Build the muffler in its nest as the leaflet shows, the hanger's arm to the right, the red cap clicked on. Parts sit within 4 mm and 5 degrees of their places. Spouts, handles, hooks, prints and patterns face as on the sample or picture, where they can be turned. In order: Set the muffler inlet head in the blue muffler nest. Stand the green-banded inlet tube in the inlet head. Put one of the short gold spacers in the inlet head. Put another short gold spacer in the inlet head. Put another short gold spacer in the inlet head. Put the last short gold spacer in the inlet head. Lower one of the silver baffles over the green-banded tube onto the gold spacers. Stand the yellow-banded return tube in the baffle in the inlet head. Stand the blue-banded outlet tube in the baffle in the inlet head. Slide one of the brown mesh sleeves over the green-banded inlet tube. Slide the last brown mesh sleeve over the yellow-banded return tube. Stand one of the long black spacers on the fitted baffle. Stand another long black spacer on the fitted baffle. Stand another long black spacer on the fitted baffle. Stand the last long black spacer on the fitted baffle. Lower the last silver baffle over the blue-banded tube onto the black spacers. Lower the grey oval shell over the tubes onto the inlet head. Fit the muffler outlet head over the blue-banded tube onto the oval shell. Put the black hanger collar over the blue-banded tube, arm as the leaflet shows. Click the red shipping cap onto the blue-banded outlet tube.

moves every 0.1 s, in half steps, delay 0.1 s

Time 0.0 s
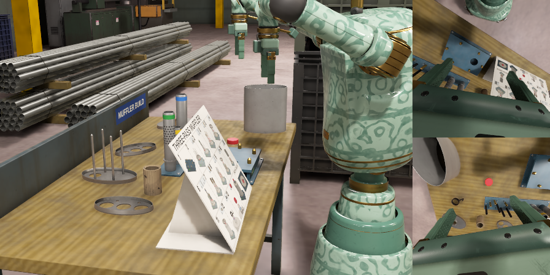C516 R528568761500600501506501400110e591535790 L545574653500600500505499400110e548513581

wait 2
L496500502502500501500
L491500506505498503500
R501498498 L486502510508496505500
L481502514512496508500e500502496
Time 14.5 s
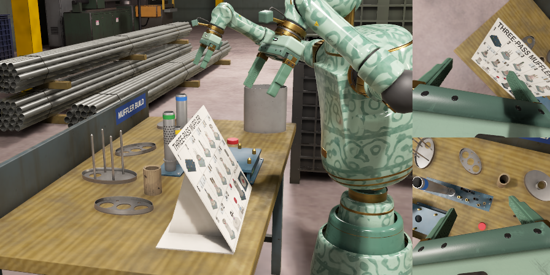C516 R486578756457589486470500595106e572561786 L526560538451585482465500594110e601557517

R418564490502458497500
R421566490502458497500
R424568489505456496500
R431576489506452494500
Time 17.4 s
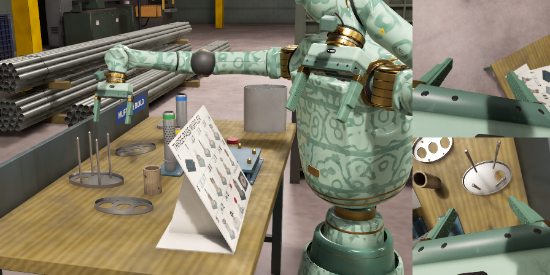C516 R417609661489594467405500530106e493565693 L546560477459585468439500579110e624557480

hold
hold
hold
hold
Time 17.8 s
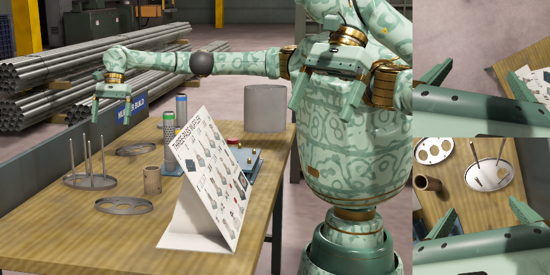C516 R416609660489594467405500530106e493565692 L546560477459585468438500579110e624557480

R504482500507500497500
R512466500518502495500
R523464493530506491500
R532474487539510487500
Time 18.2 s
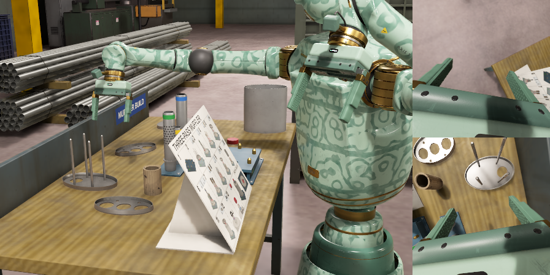C516 R417606659491596472405500530106e492562690 L546560477459585468438500579110e624557480

R529492488537510486500
R523506491528508489500
R512508496516504494500
hold
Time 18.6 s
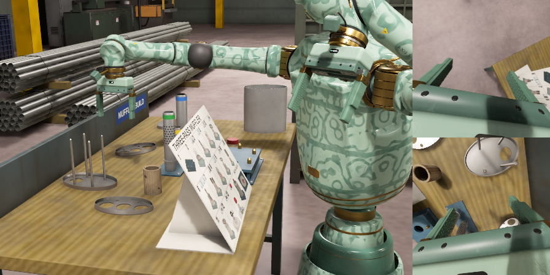C516 R423604657498600497407499537106e491558684 L546560477459585468438500579110e624557480

hold
hold
B501500500
B504500500
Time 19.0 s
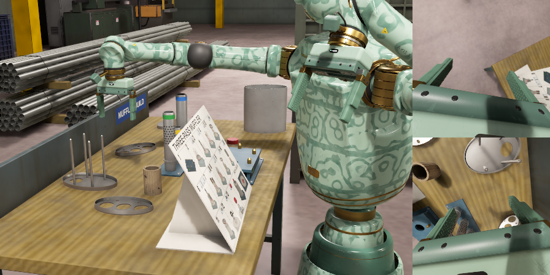C516 R423604657499600500407500537106e491557683 L546560477459585468438500579110e624557480

B509501500
B514501500
R498502499 B518501500
B520501499
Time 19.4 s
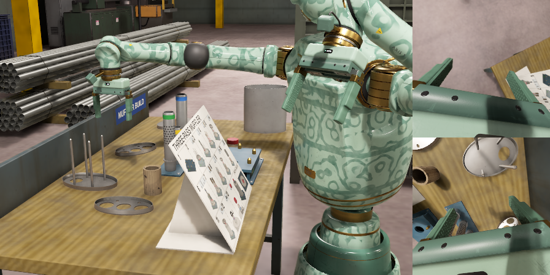C516 R419604655499600500407500537106e488557681 L542560475459585468438500579110e621557478

B522501499
B522501500
B522501500
B520502500
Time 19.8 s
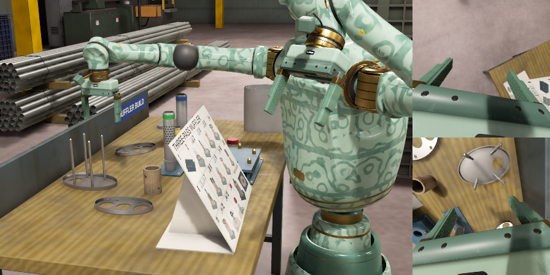C516 R410604652500600500407500537106e480557678 L533560471459585468438500579110e613557475

R502498501 B518501500
B514501500
B509501499
B504500499
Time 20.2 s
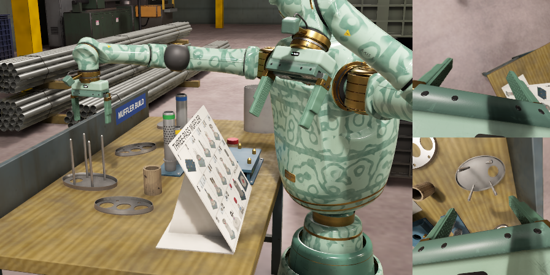C516 R404604649500600500407500537106e473557675 L527560468459585468439500579110e606557472

hold
hold
hold
hold
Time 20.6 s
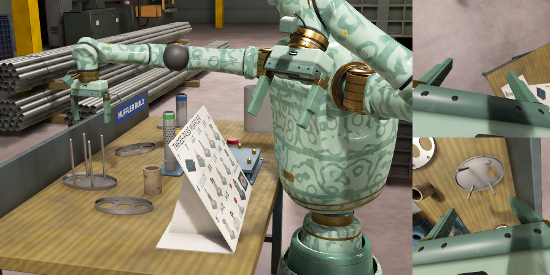C516 R404604649499600500407500537106e472557674 L526560468459585468439500579110e605557471

R504480498
R509464494
R515464484
R522480474
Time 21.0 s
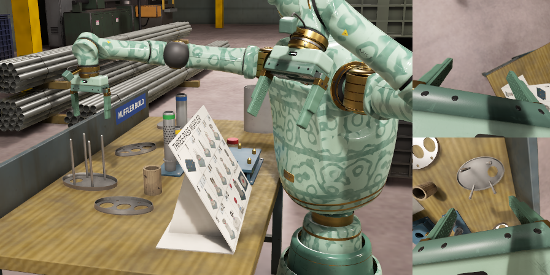C516 R405599648499600500407499537106e472555675 L526560468459585468439500579110e605557471

R521502475
R515524484
R498540503
R483544520500500500500
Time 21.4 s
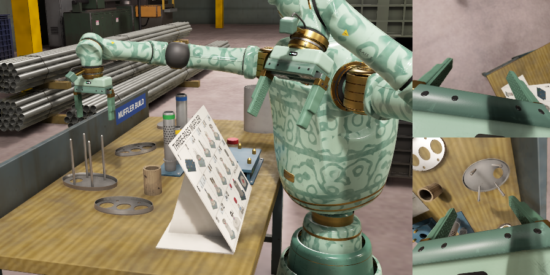C516 R408601644499600500407499537106e472556677 L526560468459585468439500579110e605557471

R478544526
R482542524
R490550515
R497558505
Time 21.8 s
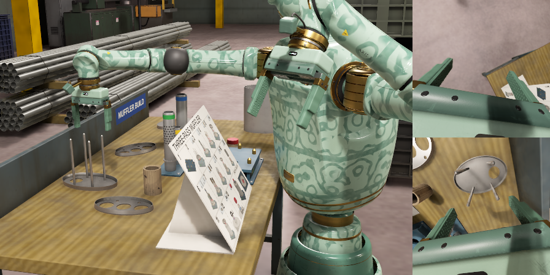C516 R404611648500600500407500537106e472560675 L526560468459585468439500579110e605557471

R500560500
R500556500
R502542501
R502530501
